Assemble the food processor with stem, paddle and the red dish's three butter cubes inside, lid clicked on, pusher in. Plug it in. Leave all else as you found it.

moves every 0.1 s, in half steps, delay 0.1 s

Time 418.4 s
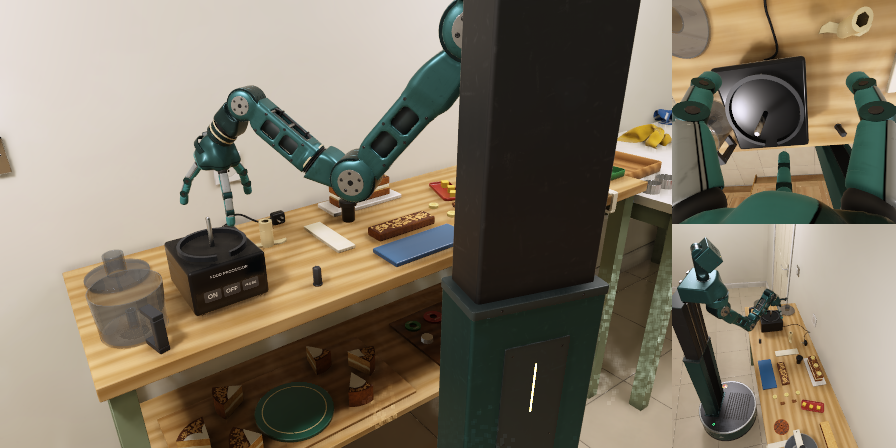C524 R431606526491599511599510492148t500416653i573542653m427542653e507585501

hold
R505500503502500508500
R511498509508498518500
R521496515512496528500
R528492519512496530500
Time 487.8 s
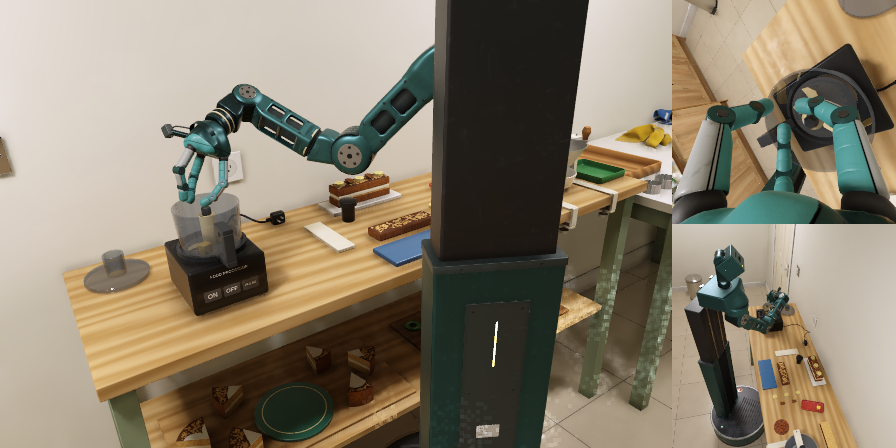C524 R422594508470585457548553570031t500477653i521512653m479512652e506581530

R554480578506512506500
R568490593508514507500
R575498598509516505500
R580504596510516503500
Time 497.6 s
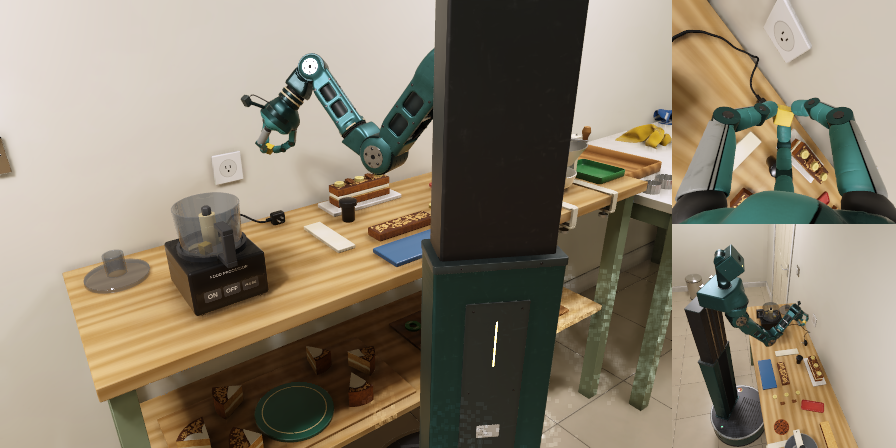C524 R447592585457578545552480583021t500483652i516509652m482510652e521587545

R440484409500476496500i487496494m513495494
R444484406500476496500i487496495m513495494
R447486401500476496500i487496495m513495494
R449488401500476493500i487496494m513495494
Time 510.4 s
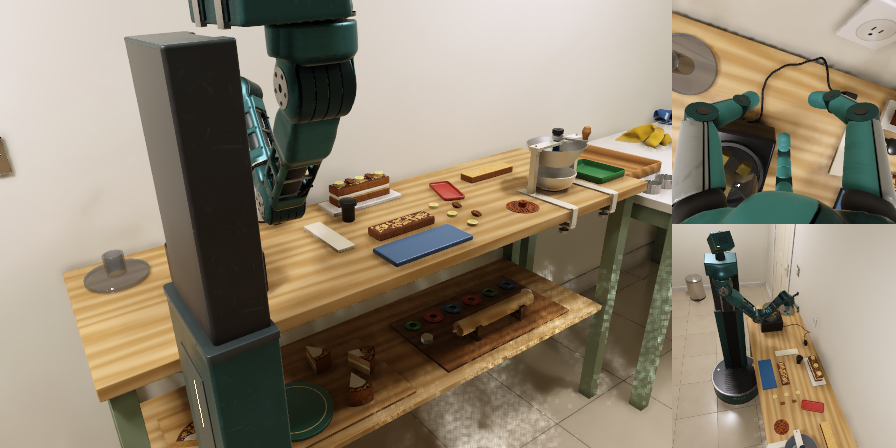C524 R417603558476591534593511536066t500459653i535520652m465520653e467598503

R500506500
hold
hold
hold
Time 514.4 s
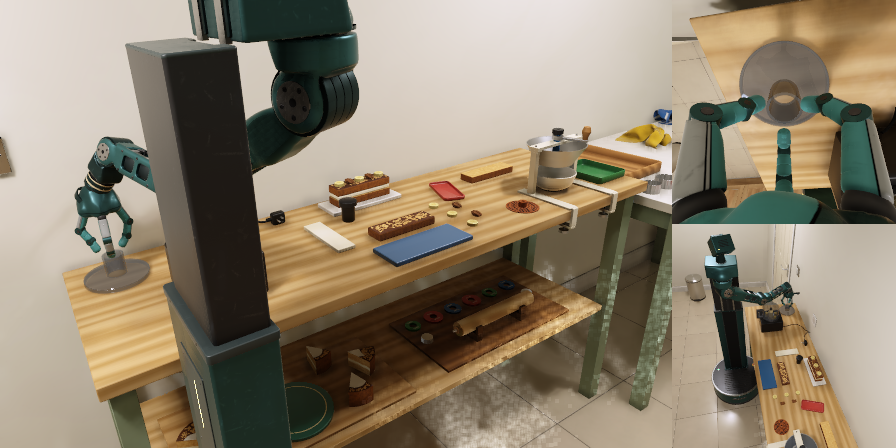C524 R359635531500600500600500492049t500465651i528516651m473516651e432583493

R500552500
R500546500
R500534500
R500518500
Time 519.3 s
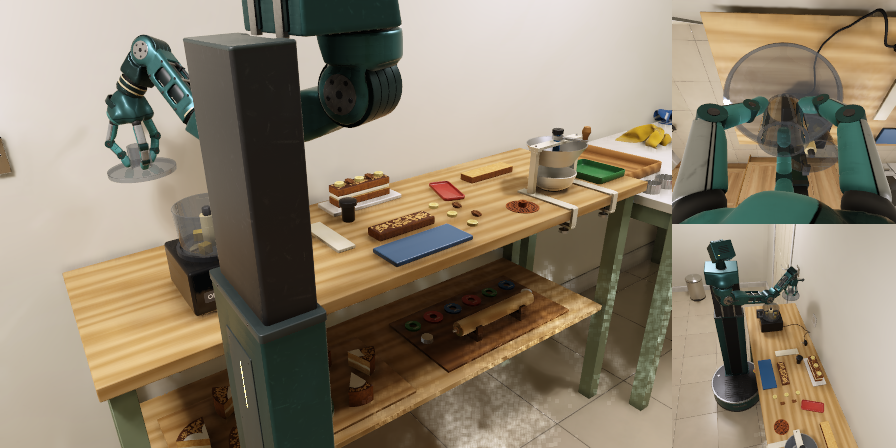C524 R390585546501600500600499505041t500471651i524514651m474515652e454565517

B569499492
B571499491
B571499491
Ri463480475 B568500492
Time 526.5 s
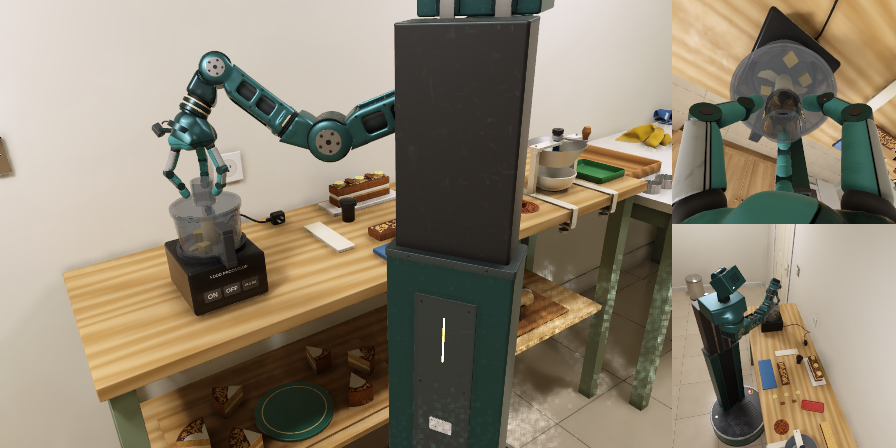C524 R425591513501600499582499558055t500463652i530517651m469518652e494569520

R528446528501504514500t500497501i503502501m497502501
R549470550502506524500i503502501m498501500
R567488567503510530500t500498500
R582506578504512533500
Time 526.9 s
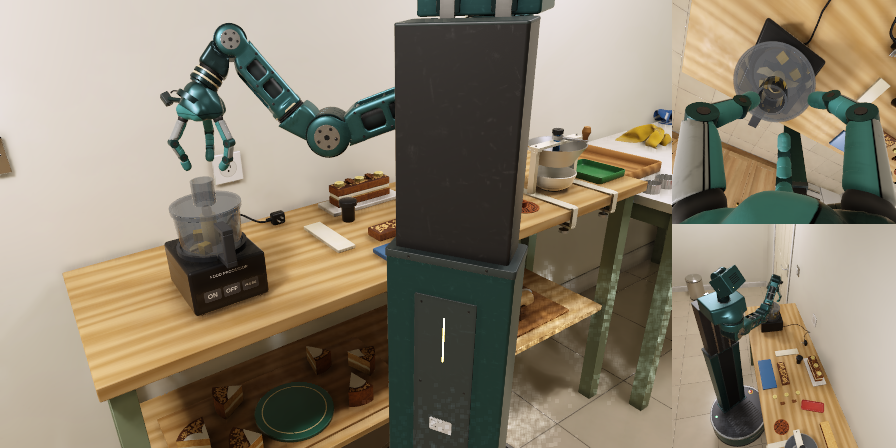C524 R432579521488599501583510555067t500459653i536521653m464521653e498575525

R586514579503512530500
R584522578506514525500
R584526575507514520500
R582530574506516513500
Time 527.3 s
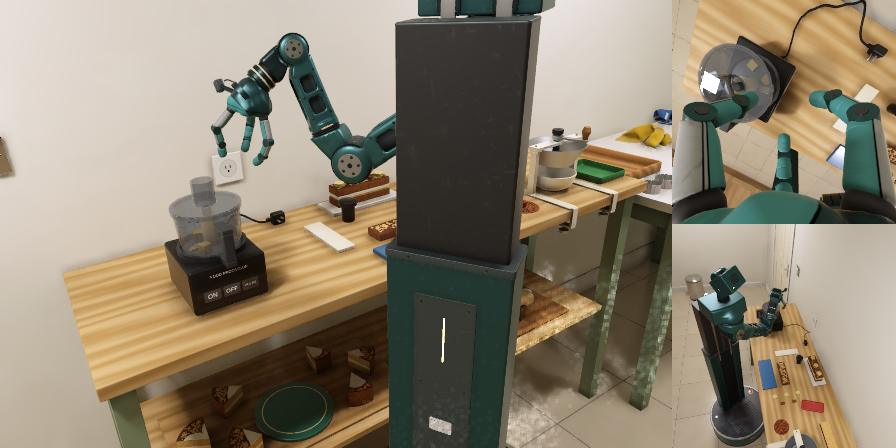C524 R448581537467594506584526548068t500458652i537521653m463521652e512592534

R582534574505516508500
R579538574505516503500
R577540573503516499500
R576544572502518497500
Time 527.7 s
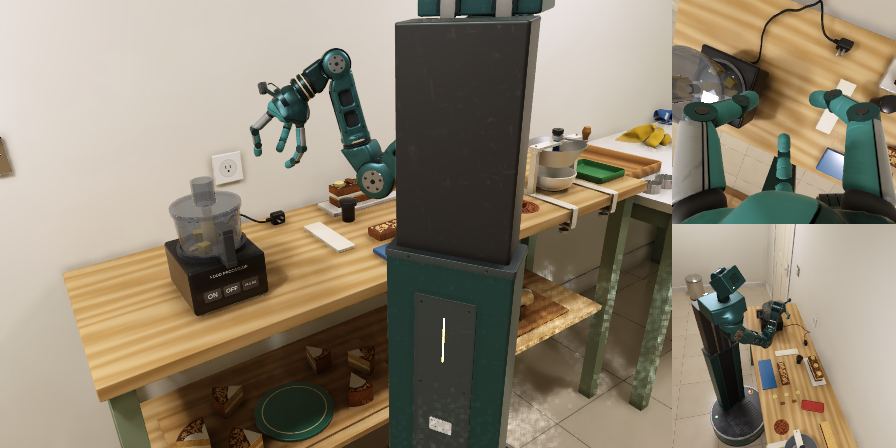C524 R463587551462592512586530540068t500458652i537521653m463521652e522600539

R573546573502518497500
R568548573503518495500
R566550574501520494500
R562554576499520490500
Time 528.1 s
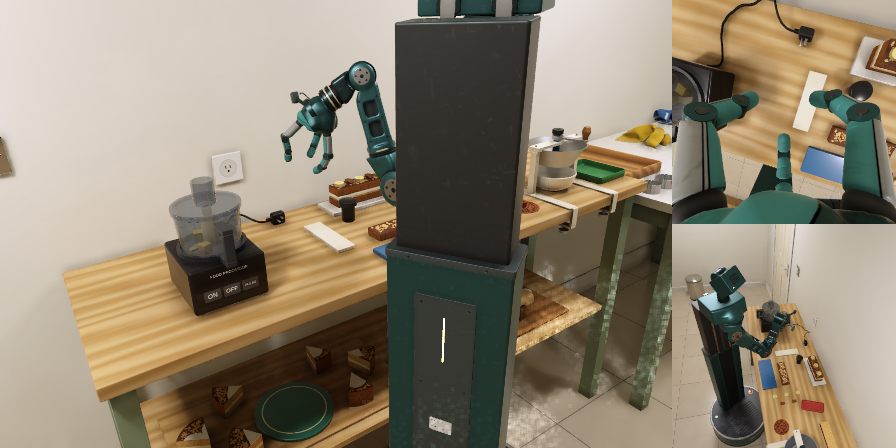C524 R480598569467592519592527528068t500458652i537521653m463521652e539609544

R557556580495518488500
R553556583490518482500
R549558582484518476500
R543556581480516474500
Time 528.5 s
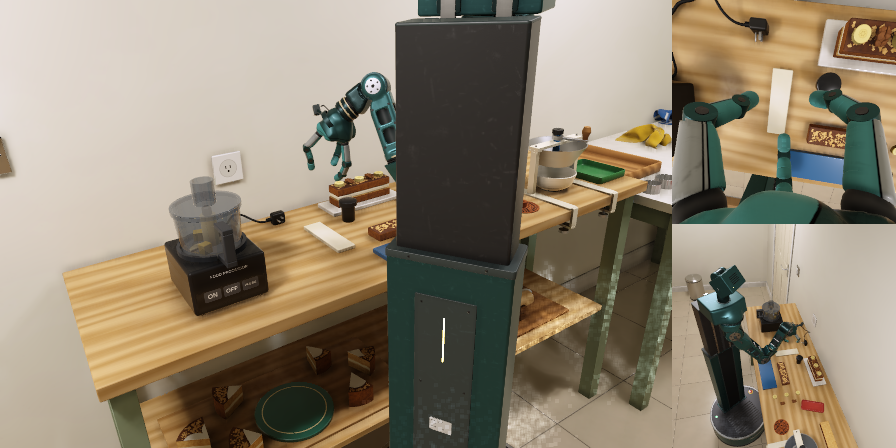C524 R490608583477596518597520516068t500458652i537521653m463521652e545611546

R537554575478514475500
R530550564478512478500
R523548548482510483500
R513542526492506490500
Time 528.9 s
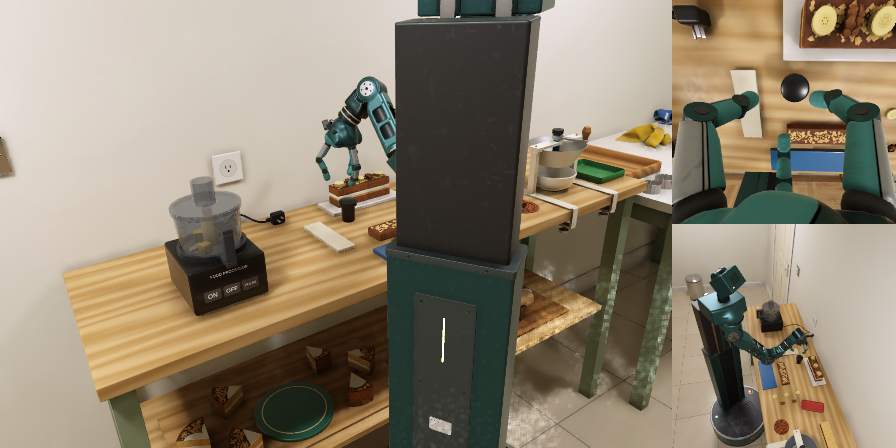C524 R499620599496600504600504504068t500458652i537521653m463521652e546606555

R504534509498502496500
R500520500
hold
hold
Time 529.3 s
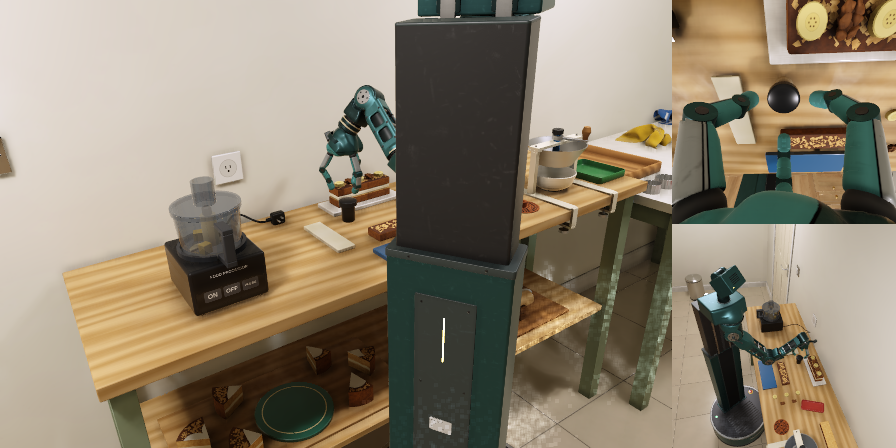C524 R500627602500600500600500501068t500458652i537521653m463521652e547606556

hold
R499516497t500502500i497498500m503498500
R500532496t500509498i488493497m512493497
R500542496t500503500i495497499m504497499
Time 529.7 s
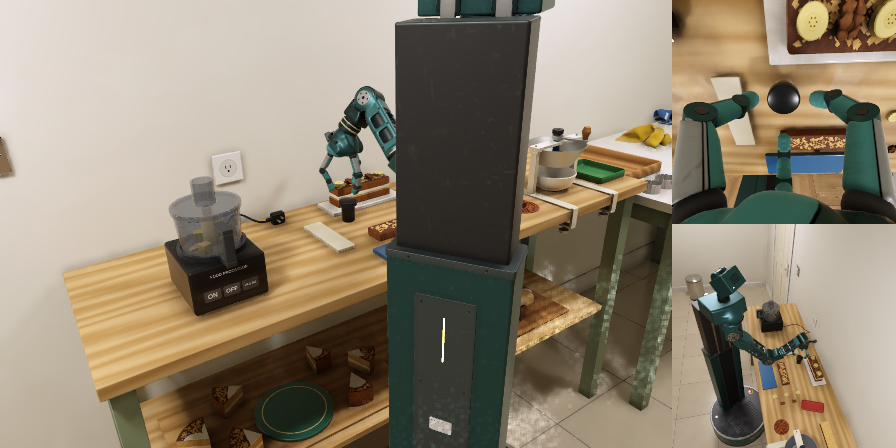C524 R500628602500600500600500501067t500458652i536521653m464521652e547607555

R501542498t500499500i502501500m498501500
R500538500t500496501
R500530500m496502501
R500516500
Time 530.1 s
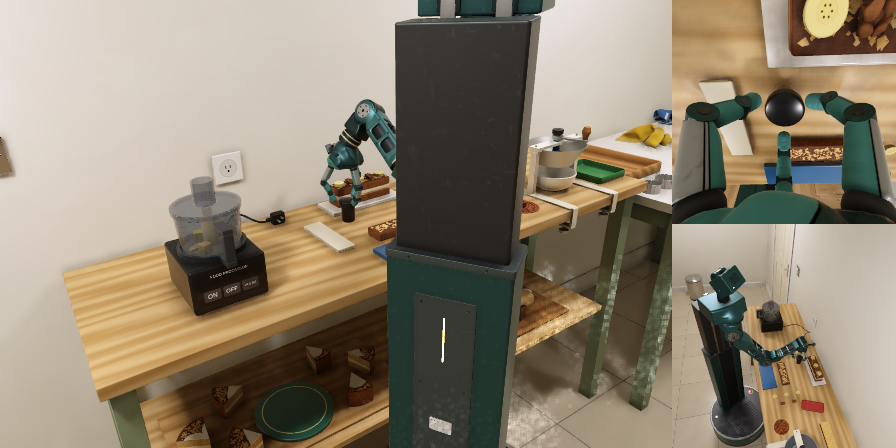C524 R500637601500600500600500501061t500461652i533519652m467519652e549609552

hold
hold
Rt500502500i498499500m502499500
Rt500508500i493496500m507496500
Rt500502500i497499500m503498500
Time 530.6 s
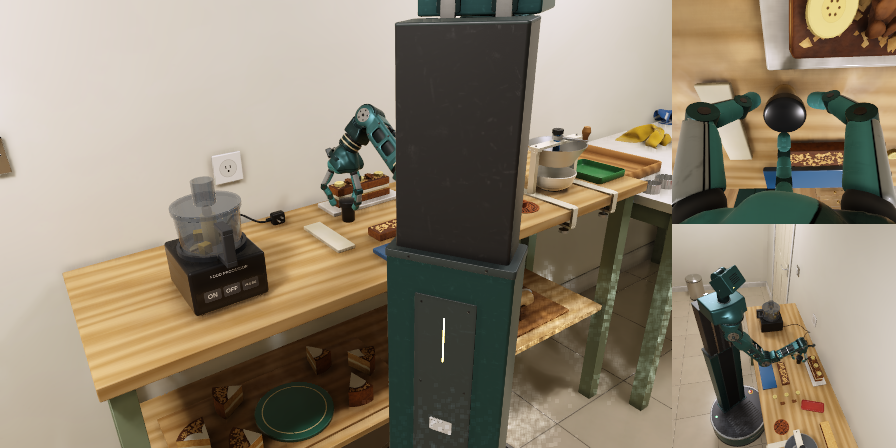C524 R500639601500600500600500501062t500461652i534519652m466520652e549610551

Rt500509498i489493497m512493497
Rt500503500i498499500m502499500
Rt500504501i497498501m503498501
Rt500504499i494497499m506496499
Rt500512495i483490493m518490493
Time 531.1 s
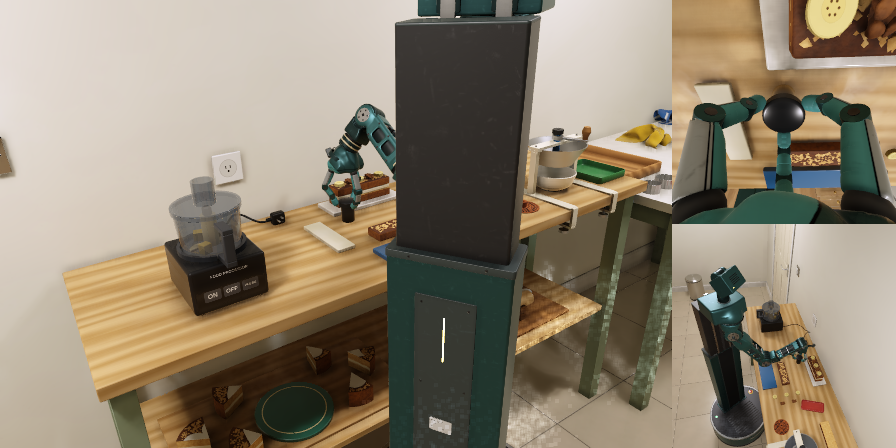C524 R500639601500600500600500501048t500468653i528516652m472516653e549610551

Rt500520491i474485486m526485486
Ri475486487
hold
hold
R498480499502500501500t500518493
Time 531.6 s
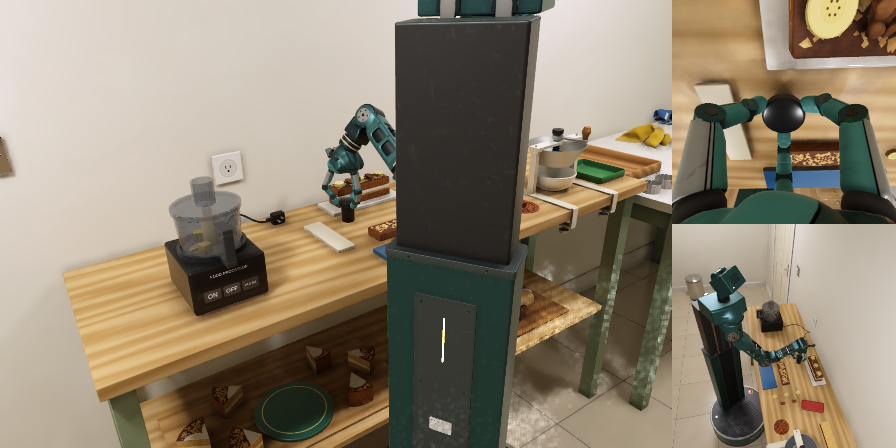C524 R500639601500600500600500501044t500469651i526515651m474515652e549610551

R493458496504498505500
R475440488512494512500
R455436478519492516500
R439432469523490520500
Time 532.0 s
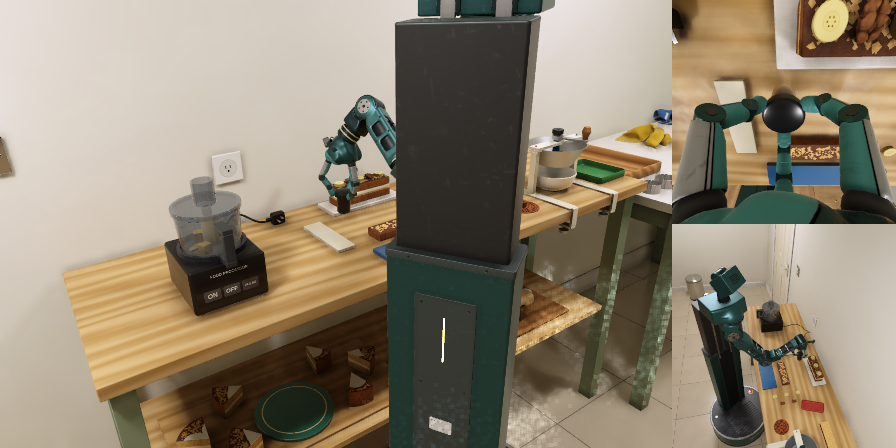C524 R497630600494600506600505504044t500469651i526515651m474515652e548609552

R430430461524488523500
R428430457519486523500
R427432455516486521500
R428432453512486519500
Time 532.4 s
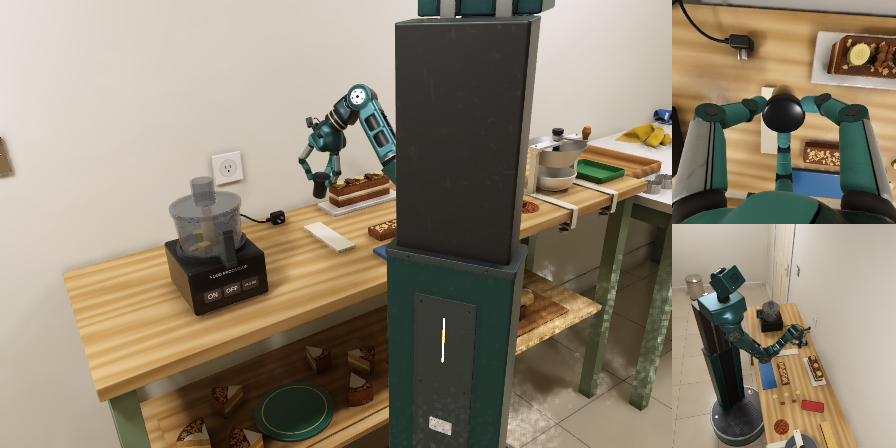C524 R482615592478596519597519514044t500469651i526515651m474515652e544610548

R430434449509486517500
R430436445505484512500
R431436443502484508500
R433438440500486504500
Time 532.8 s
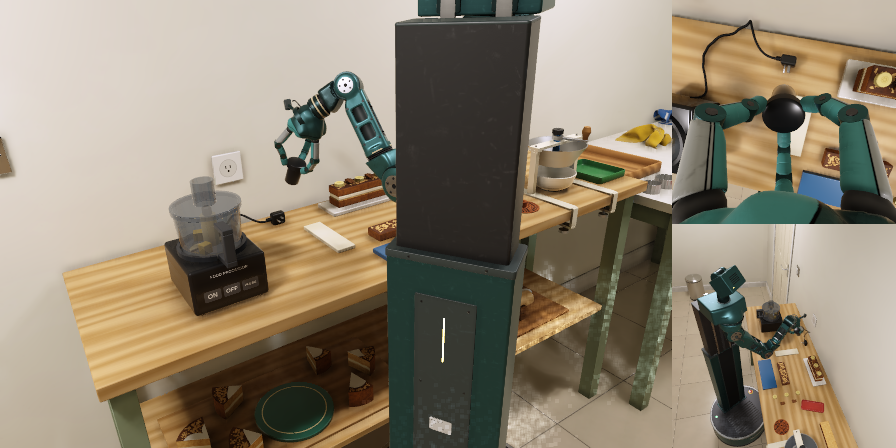C524 R467601581466591522592528526044t500469651i526515651m474515652e536606547

R434440438498486503500
R436440435498486503500
R438440431498486503500
R441442426498486503500
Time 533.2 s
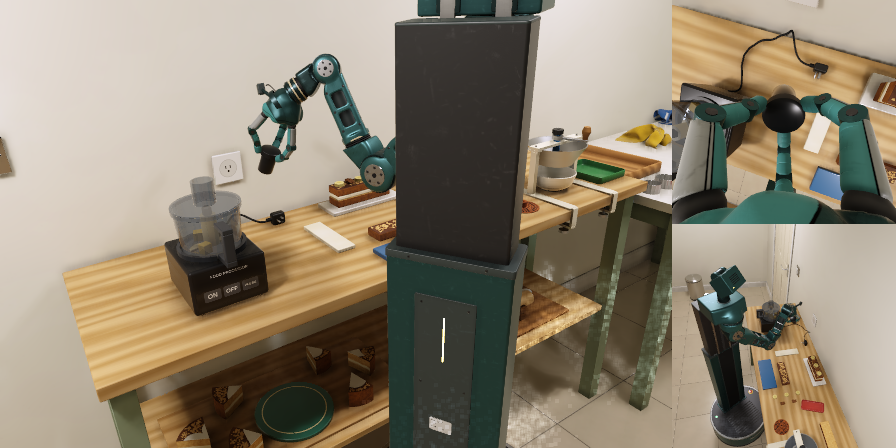C524 R453589567462591517589530535044t500469651i526515651m474515652e523598545

R442444424497486501500
R446446422497486498500
R447446420496486495500
R449446417494484490500
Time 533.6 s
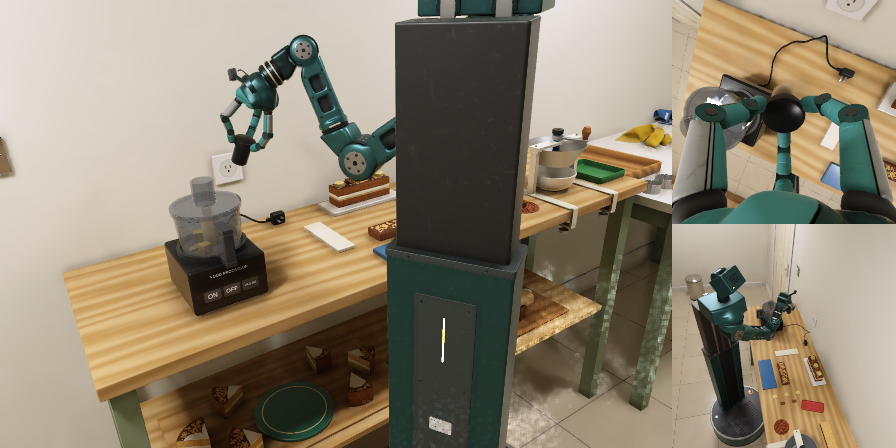C524 R440576549461592511585530544044t500469651i526515651m474515652e508586539

R451450413495484485500
R455452411493486480500
R458456410493488473500
R461462412495488469500
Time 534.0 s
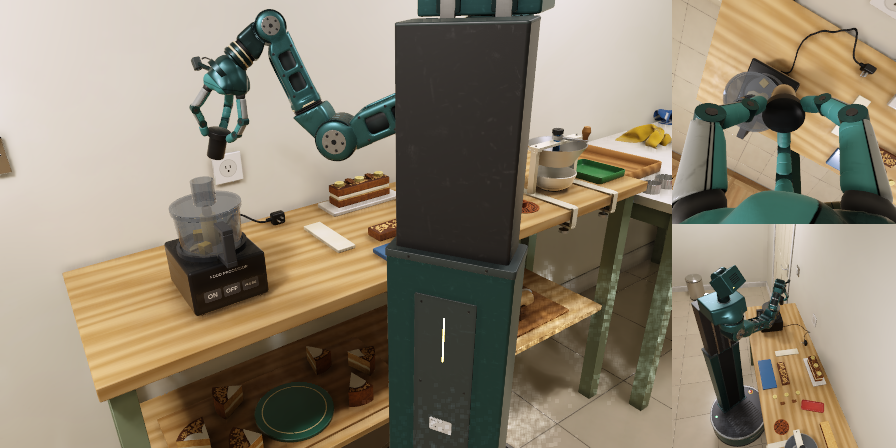C524 R432567533472596504583522551044t500469651i526515651m474515652e498574532

R465474417496488467500
R474492426497488470500i475487488m526486487
R481510442497492473500i475487488m526486487
R490526466498496483500i475487488m526486487
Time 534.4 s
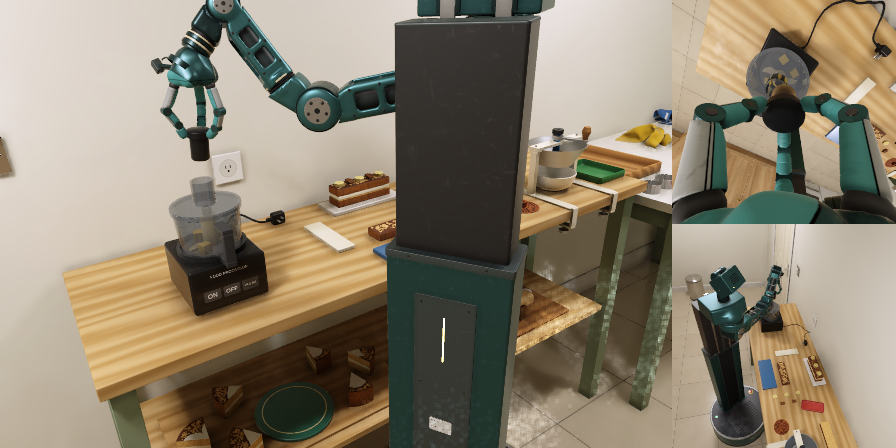C524 R426563516495600501582504557044t500469651i526515651m474515652e490555522

R495528488i475487488m526486487
R500520500i475487488m526486487
Ri475487488m526486487
Ri475487488m526486487
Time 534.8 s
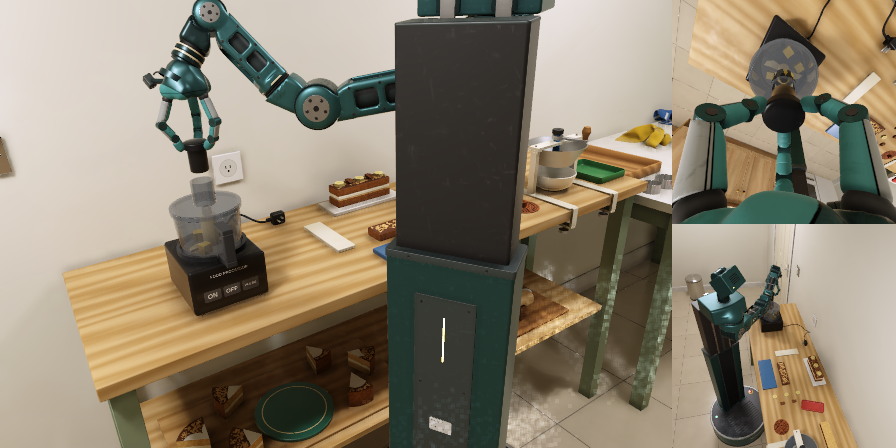C524 R426568513501600500581499558044t500469651i526515651m474515652e489553519

Ri475487488m526486487
R501502498i475487488m526486487
R500514500i475487488m526487487
R497526501i475488488m526487487
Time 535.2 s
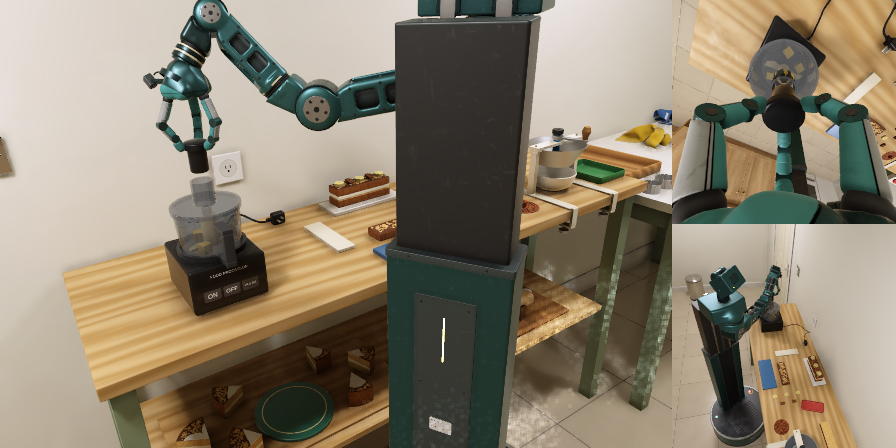C524 R426568513500600500581500558044t500469651i526515651m474515652e489554520

R497530501i475488488m526487487
R500530500i475488488m526487487
R501532498i475488488m526487487
R503536499i475488488m526487487
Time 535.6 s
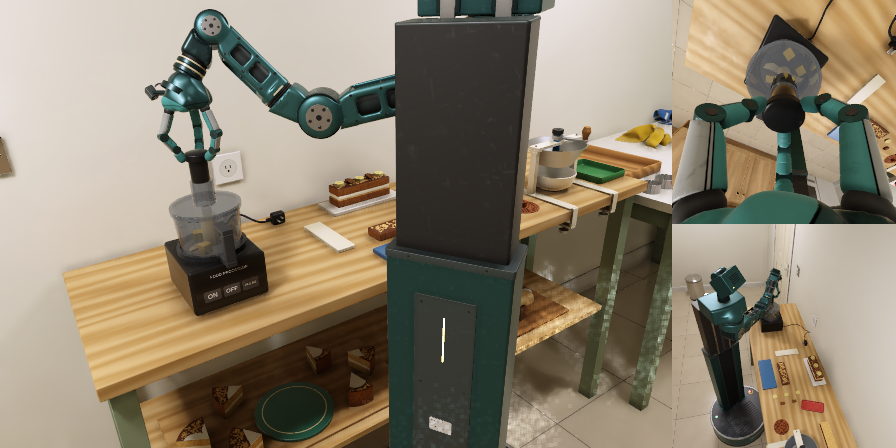C524 R425576513500600500581500558044t500469651i526515651m474515652e491559519

R500540500i475488488m526487487
R500544500i475488488m526487487
R500538500i475488488m526487487
R502526501i475488488m526487487
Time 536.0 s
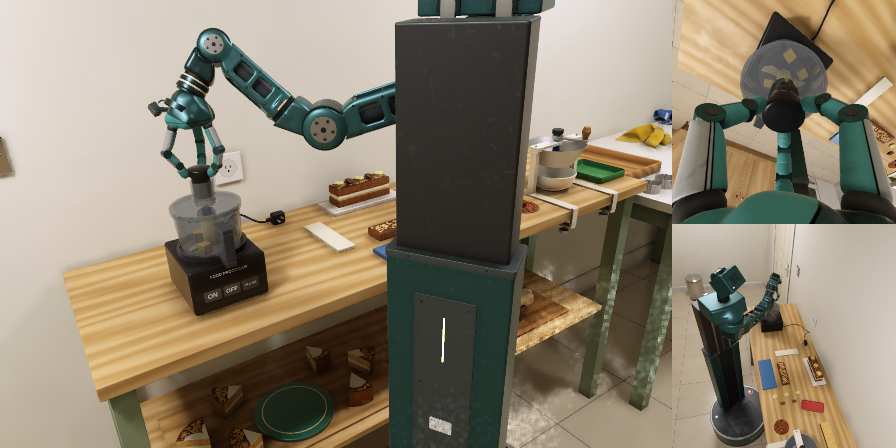C524 R425583513500600500581500558044t500469651i526515651m474515652e492564519

R502512501i475488488m526487487
Ri475488488m526487487
Ri475488488m526487487
Ri475488488m526487487
Rt500513496i480491492m520490491
Rt500505499i493497498m507496498
R500498500t500499500i501500500m499500500
R500496500t500499500
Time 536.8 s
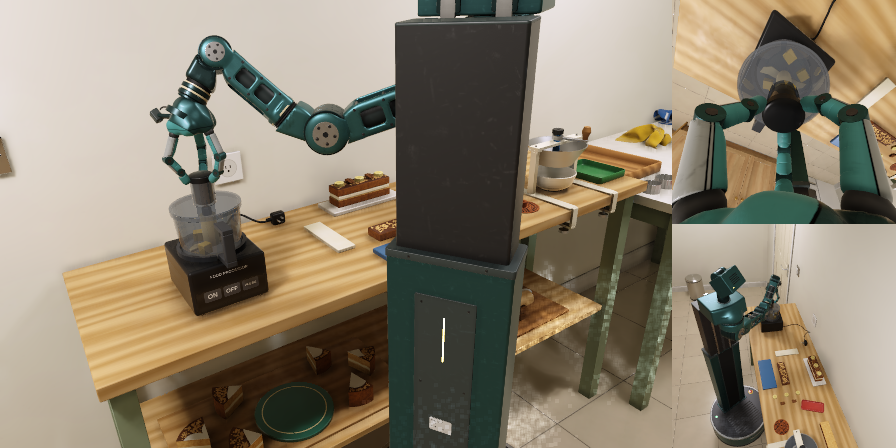C524 R425585513500600500581500558045t500469652i526515651m473515652e493566519

R500494500t500498500i501501500m499501500
R500486500t500498500i501501500m499501500
R500474500t500494500i505503500m494503500
R501452503501498503500i506503500
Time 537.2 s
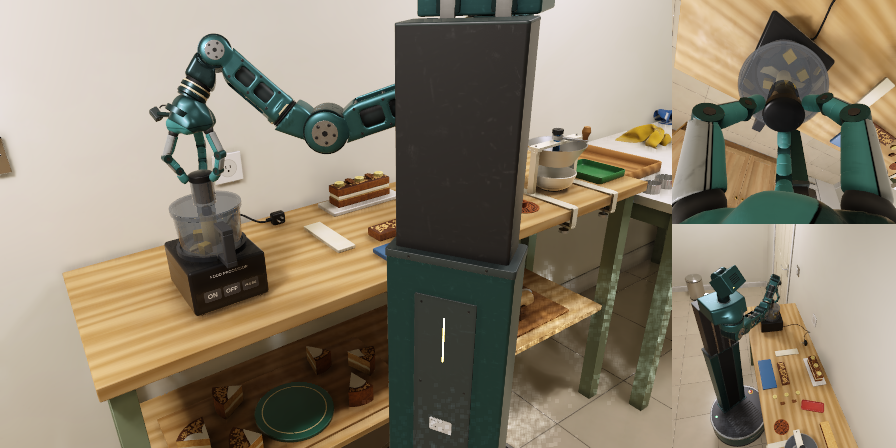C524 R425584513500600500581500558050t500466652i528516652m471516652e493565519

R501434510502498508500m495503500
R501436526505496519500t500498500
R502454543506494529500t500502501i499500501m501499501
R505478559510492534500t500504500i494496499m507496499
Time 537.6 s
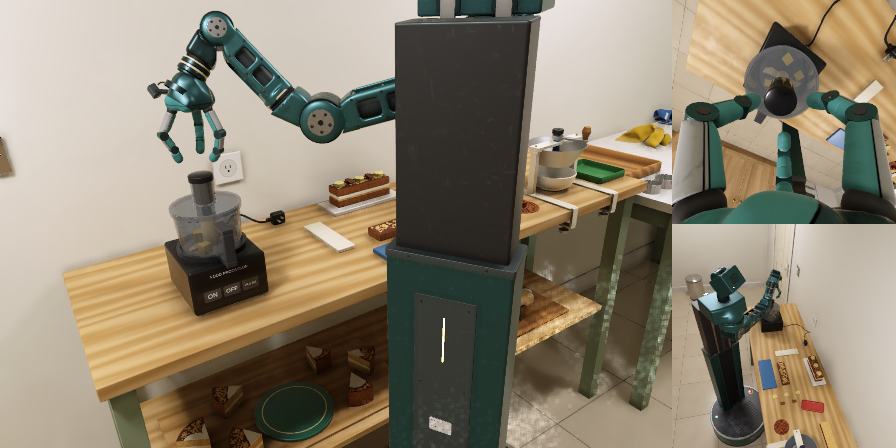C524 R425573515493600502580504559062t500461652i534519652m466520652e491561521

R505496566515490534500t500501500i499499500m501499500
R505514577518488532500t500500501
R507526587521488527500t500499501i502501501m498501501
R510540594522488518500
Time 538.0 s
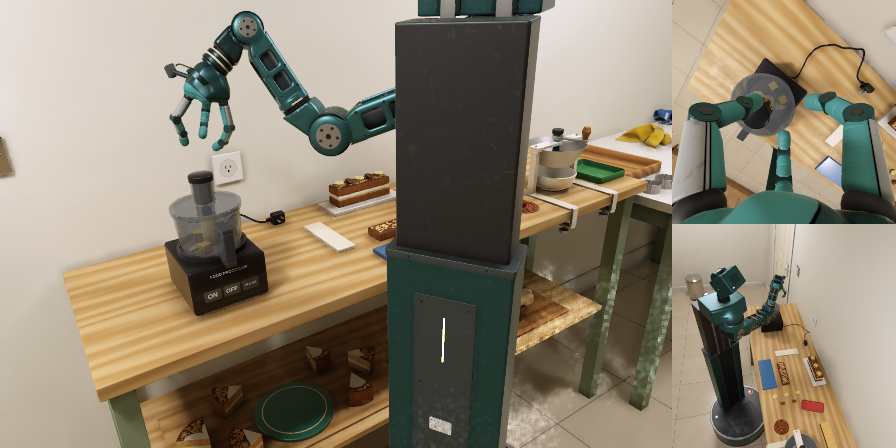C524 R425571529469595509573517566057t500463652i531518652m468518652e496571528

R514548599523488509500t500500499
R516554600522488499500
R519558597520488493500
R521562594519488491500
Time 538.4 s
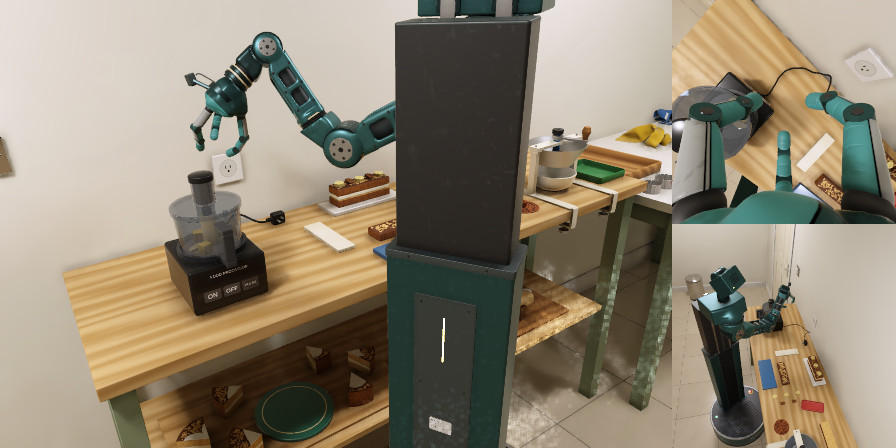C524 R427580550460589521565512575059t500463652i532519653m468519653e503580537

R524564593518488490500
R526564590516488489500
R531566590513488487500
R533568587511488486500
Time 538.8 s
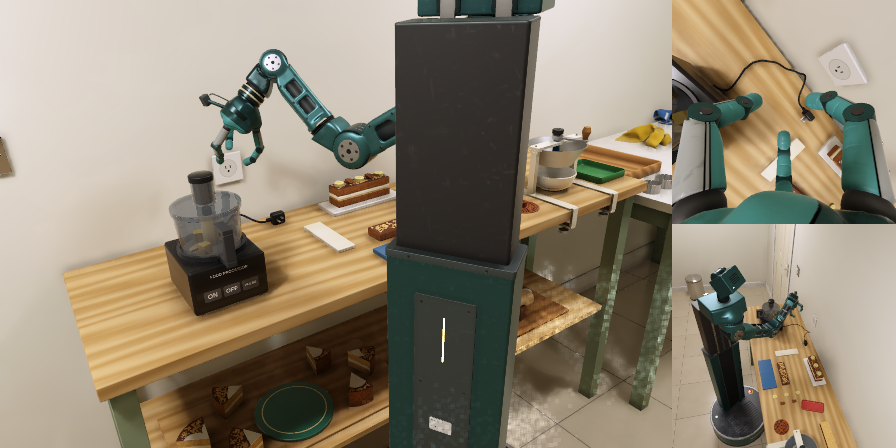C524 R432593570464589529559497581059t500462652i532519653m468519653e509583545

R534568585509488484500
R536572581506488485500
R539572579506486485500
R540572574505486487500
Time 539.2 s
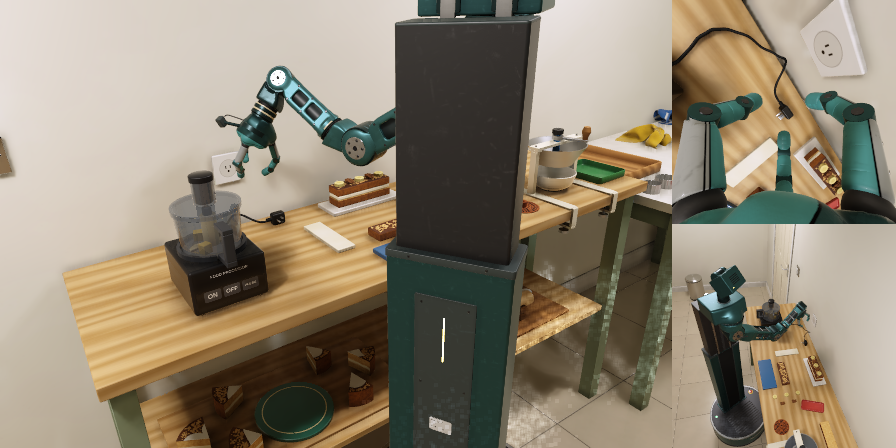C524 R440610590472591532549485586059t500462652i532519653m468519653e514584554

R537572568504488489500
R528566551504492493500
R518556532502494497500
R509544512
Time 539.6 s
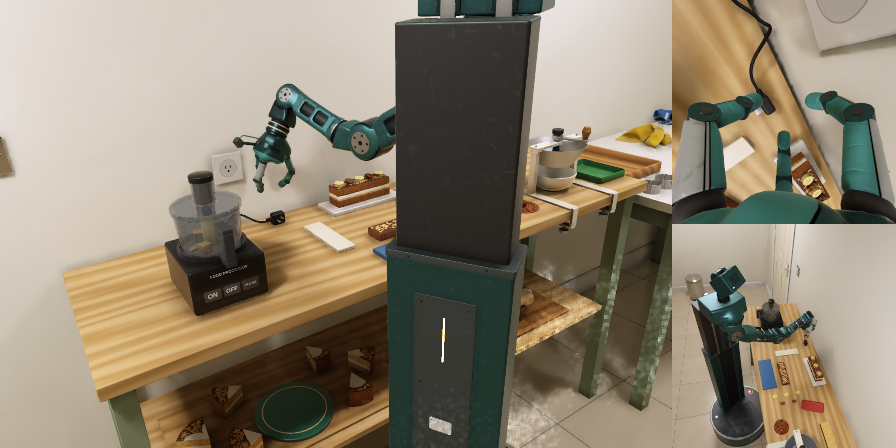C524 R446623602475591532542480589059t500462652i532519653m468519653e517583559

R504534505
R501520498
R501508498
hold
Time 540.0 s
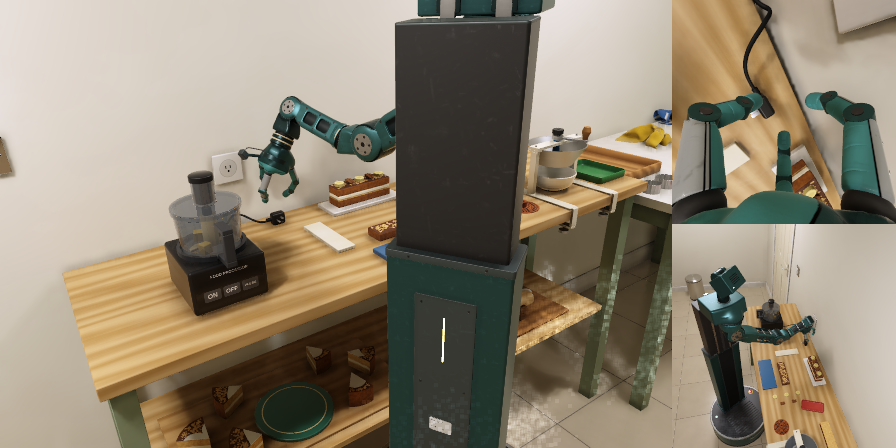C524 R447630604475591532540479589059t500462652i532519653m468519653e519584559

hold
R502516501500508500500t500501501i499499500m501499500
R504534500500514500500t500503500i495497499m505497499
R506544501500514500500t500501500i499499500m501500499
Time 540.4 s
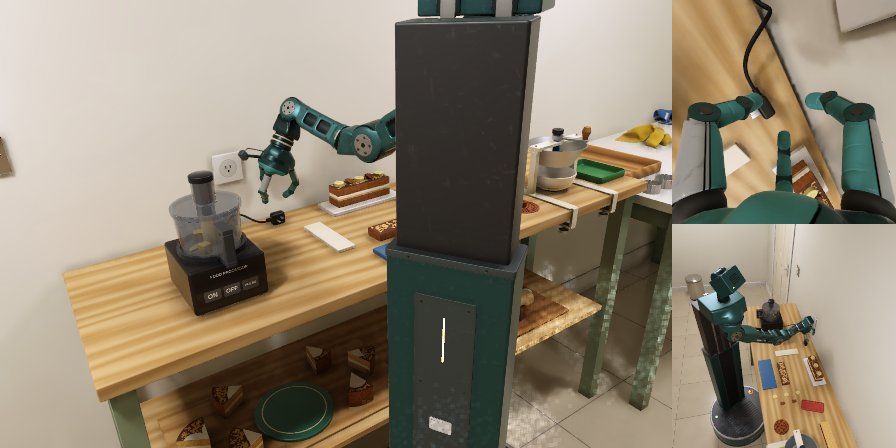C524 R447631604476591533542479588058t500463652i532519653m468519653e519585559

R503542502502508501500
R502542501502504501500m498501500
R500536500t500503500i498499500m502499500
R500522500t500508500i496498500m508496500
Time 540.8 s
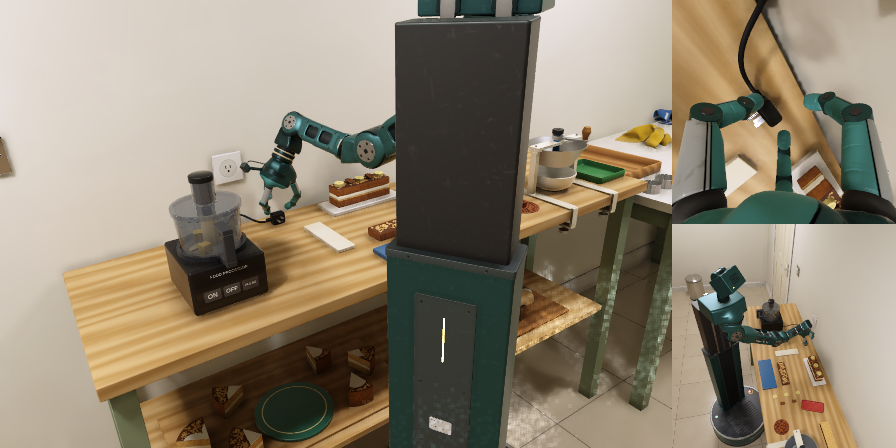C524 R448641604478591535548479585055t500464652i531518652m469518652e520588557

R500510500t500507500i496498500m508495500
Ri496498500m504498500
Rt500499500i496498500m499501500
Rt500501500i499499500m502499500
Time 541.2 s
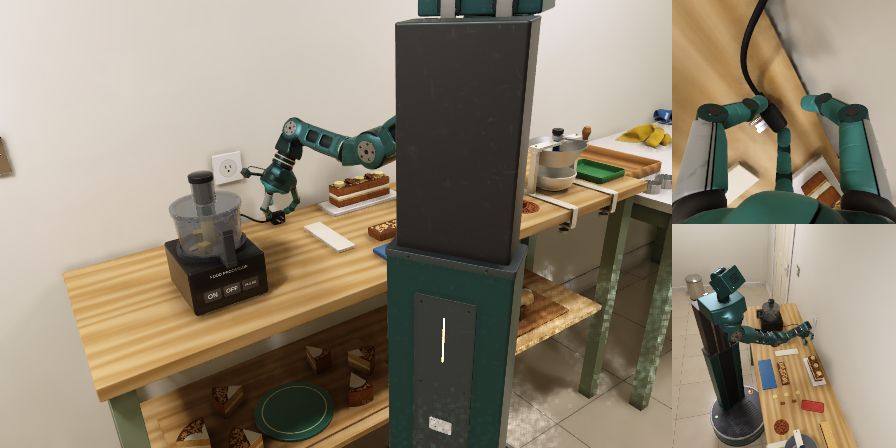C524 R448643604478591535548479585045t500469653i526515652m473516653e520588557

Rt500506498i495497498m508495497
Rt500510497i490494496m514492495
Rt500512496i488493495m516491494
hold
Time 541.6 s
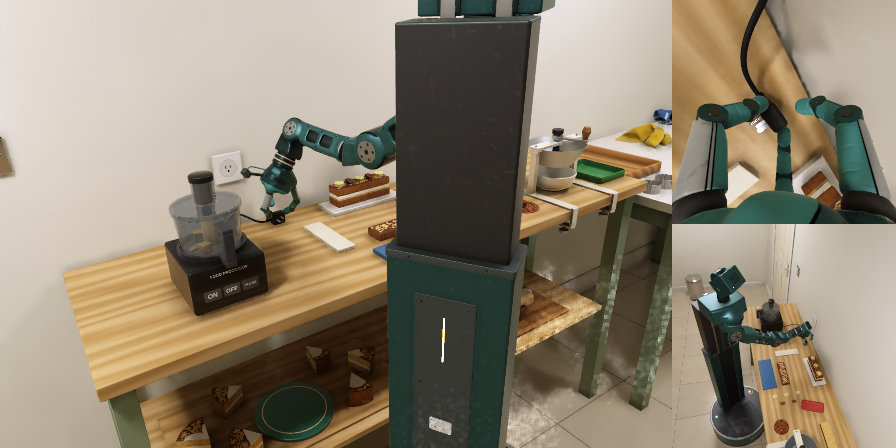C524 R448644604478591535548479585036t500470652i517510649m474515652e520588557

Rt500512496
R501500498500502500500i499499500
R503496490500514500500t500511497i501500501m513492495
R505488480500526500500
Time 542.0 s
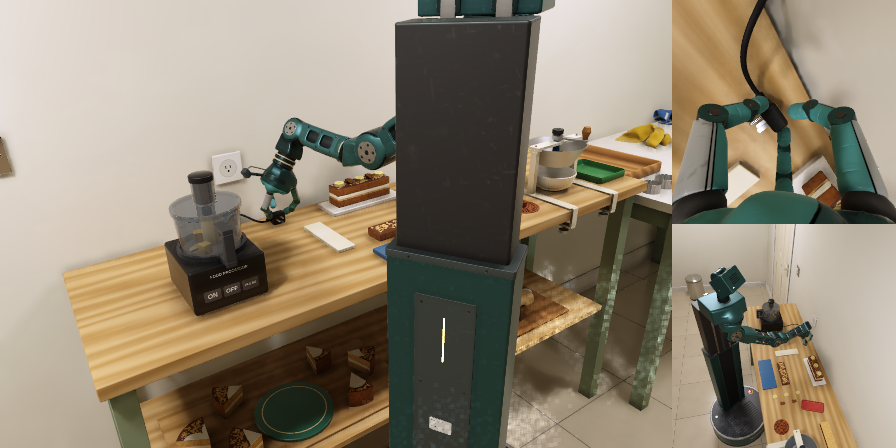C524 R448643603479591535551479583033t500470652i513508648m475515652e521589556

R505486473500534500500t500510497i501501500m513493495
R505490468500536500500
R506496466500538500500i501501500m512493495
R505498468500538500500
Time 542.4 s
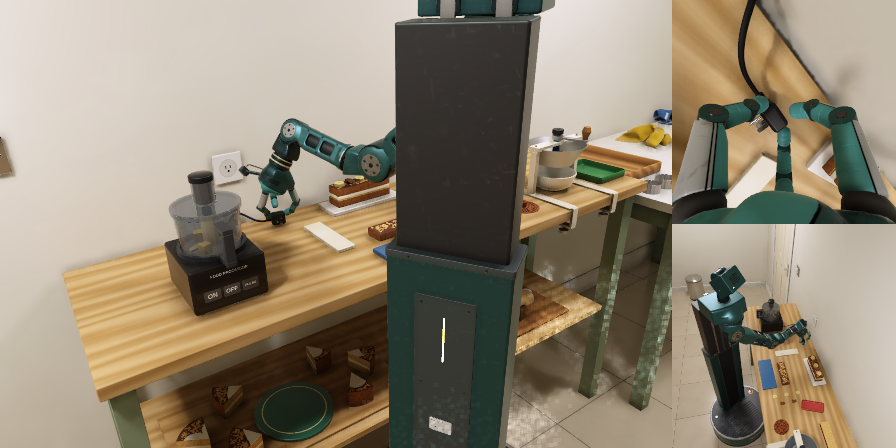C524 R450642597489591539571479568034t500470653i514508648m475515652e522596549

R507498469502540501500
R507498469502540501500
R508500467500538500500
R508500467500538500500
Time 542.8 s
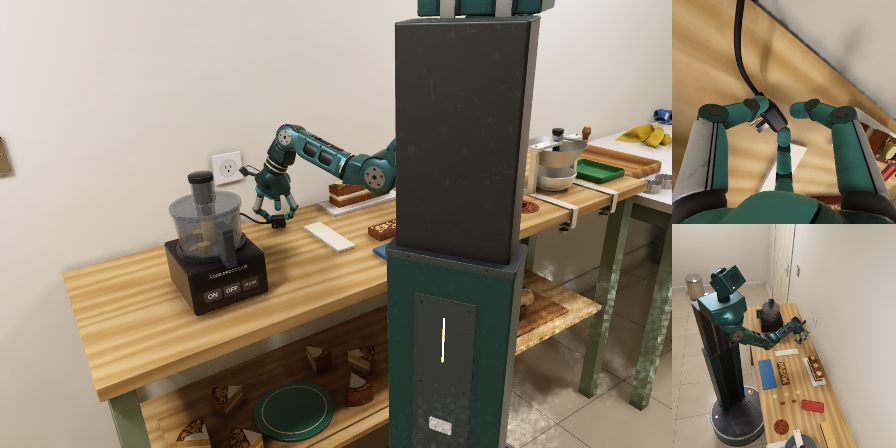C524 R451641592499591541585479548034t500470653i515508648m475515652e523599544

R508502467500540500500
R506502466502540501500
R506504466500538500500
R507506469500538500500
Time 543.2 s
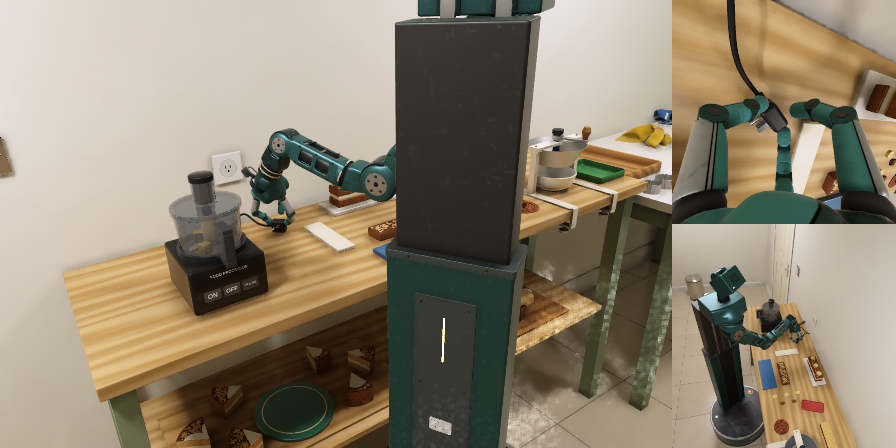C524 R453642585510591540595480522034t500470653i515508648m475515652e522601538

R506510474499534502500
R505514480494526503500
R505512491483514509500
R504508500473504514500
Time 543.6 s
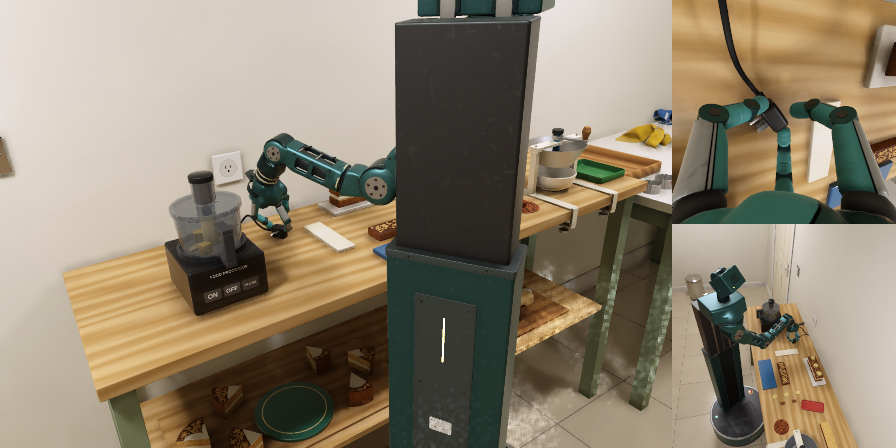C524 R454644580516592534598482502034t500470652i515508648m474515652e522602535

R506508506467500517500
R506508506465500516500
R506510506465500516500m511493496
R504510505464498518500
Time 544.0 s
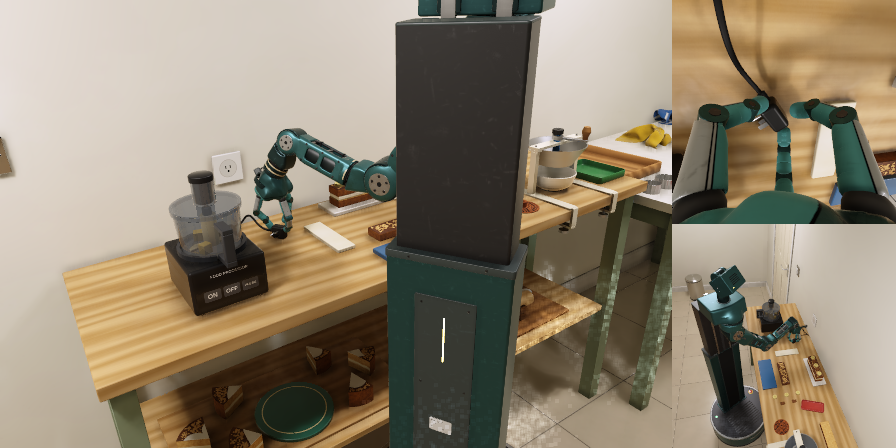C524 R455644580505599513600494503034t500470652i515508648m475515652e525602540

R504510505462498517500
R504512505462498517500
R504512505464498518500
R505512503464500518500
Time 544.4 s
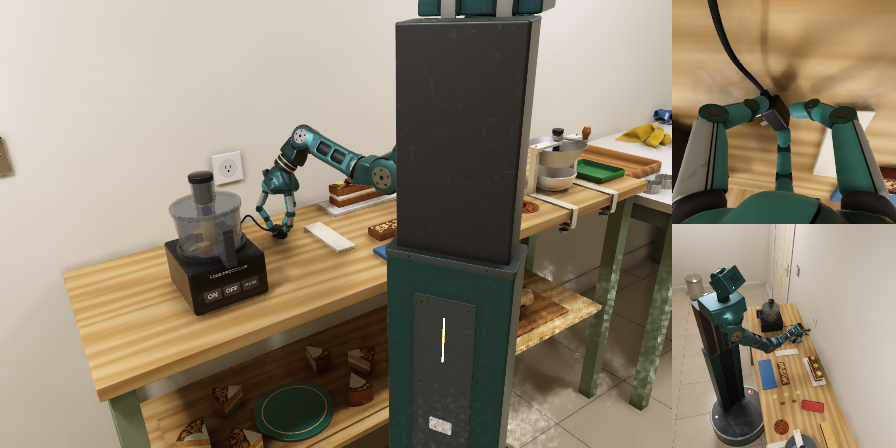C524 R455646580491598484599510504034t500470652i515508648m474515652e529600549

R503512502464500518500
R502512504464498518500
R502512504464498518500
R503512502467500517500
